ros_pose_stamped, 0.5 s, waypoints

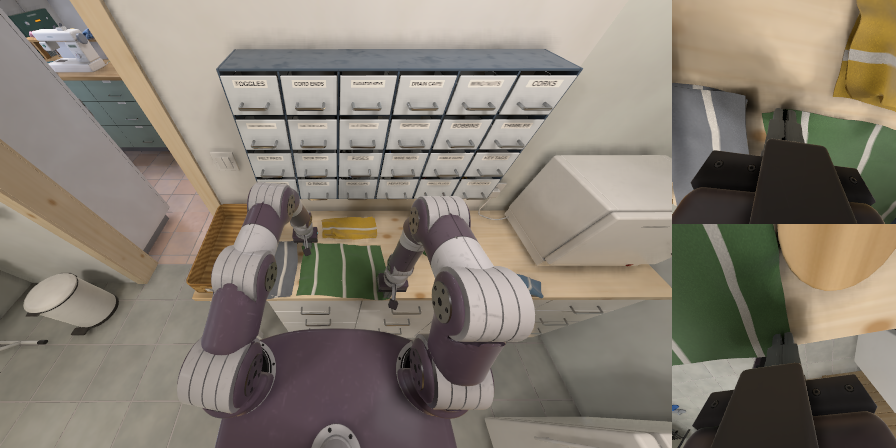R 334 -190 14, 0 0 -100, -1 -100 0, 4. L 549 120 16, 17 0 -99, 0 -100 0, 6. Base. Head 0 52. Camera 17 0 829, 62 0 -78, 0 -100 0
right_pose: {position: {x: 0.3344, y: -0.1897, z: 0.0137}, orientation: {x: -1.000, y: 0.003, z: -0.001, w: 0.000}}
right_gripper: {position: 0.0038}
left_pose: {position: {x: 0.5488, y: 0.1199, z: 0.0156}, orientation: {x: 0.996, y: 0.001, z: 0.084, w: 0.002}}
left_gripper: {position: 0.0060}
base: {forward: 0.0000, left: 0.0000, turn_left: 0.000}
head: {pan: 0.001, tilt: 0.899}

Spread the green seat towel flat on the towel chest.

right_pose: {position: {x: 0.3308, y: -0.1961, z: 0.0119}, orientation: {x: -1.000, y: 0.006, z: 0.001, w: -0.003}}
right_gripper: {position: 0.0075}
left_pose: {position: {x: 0.5485, y: 0.1204, z: 0.0126}, orientation: {x: 0.996, y: 0.001, z: 0.084, w: 0.001}}
left_gripper: {position: 0.0080}
base: {forward: 0.0000, left: 0.0003, turn_left: 0.000}
